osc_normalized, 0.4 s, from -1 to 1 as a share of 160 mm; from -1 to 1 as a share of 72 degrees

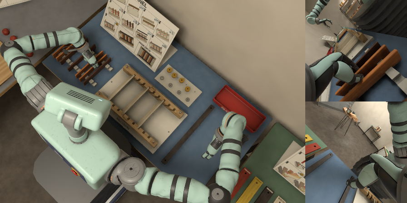R 362 -400 1048, 0 0 -100, -100 0 0, 35, tips 13 15 104, 18 63 105, 3 63 106. L 347 323 862, 0 -9 -100, 0 100 -9, 6, tips 13 -26 105, 13 -52 105, 5 -37 62. Base. Camera 6 -306 2305, 27 18 -95, 67 -74 5

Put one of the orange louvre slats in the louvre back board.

[0.000, 0.000, 0.000, 0.000, 0.000, 0.000, 0.12, 0.000, 0.000, 0.000, 0.000, 0.000, 0.000, 0.000, 0.000, 0.000, 0.000, 0.000, 0.000, 0.000, 0.000, 0.000, 1.00, 0.000, -0.028, 0.000, 0.007, 0.035, 0.001, 0.000, 0.000, 0.000, 0.000, 0.000, 0.000]
